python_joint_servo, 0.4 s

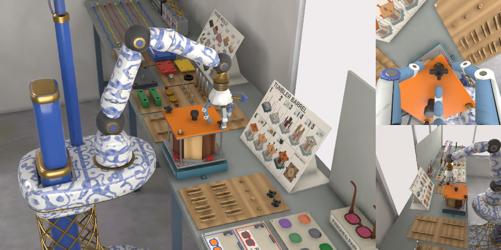R joints 4 14 -3 105 1 62 148, 474 -47 220, 0 0 -100, -91 -42 0, 64, tips 0 -41 146, 34 20 146, -34 20 145. Torso joints 540. Base. Camera -225 -1748 1349, 27 80 -53, 95 -32 0
arm.servo_j([0.064, 0.239, -0.057, 1.826, 0.016, 1.078, 2.581])
arm.gripper.move(0.064)
arm.move_thumb(0.000, -0.041, 0.146)
arm.move_index(0.034, 0.020, 0.146)
arm.move_middle(-0.034, 0.020, 0.145)
torso.move(0.540)
base.move(0.000, 0.000, 0.000)

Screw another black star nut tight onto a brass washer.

arm.servo_j([0.064, 0.240, -0.056, 1.825, 0.016, 1.078, 2.579])
arm.gripper.move(0.050)
arm.move_thumb(0.000, -0.034, 0.147)
arm.move_index(0.029, 0.017, 0.147)
arm.move_middle(-0.029, 0.017, 0.146)
base.move(0.000, 0.000, -0.001)
